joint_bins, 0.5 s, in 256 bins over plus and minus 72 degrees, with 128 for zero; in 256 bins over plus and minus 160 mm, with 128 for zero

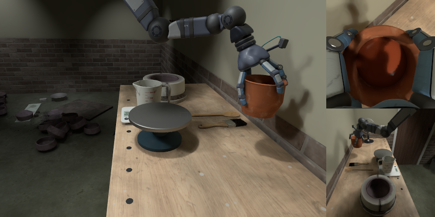R joints -63 33 75 31 -74 118, 335 503 1026, 36 41 -84, 13 -91 -39, 134, tips 0 -66 149, 64 1 146, 1 84 145, -80 0 148. Torso joints 525. Base. Camera 915 70 1229, -91 15 -39, 16 99 3

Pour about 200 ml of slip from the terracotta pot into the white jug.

119 141 125 183 126 85 202 128 129 128 127 128 128 128 127 128 130 129 127 128 128 128 128
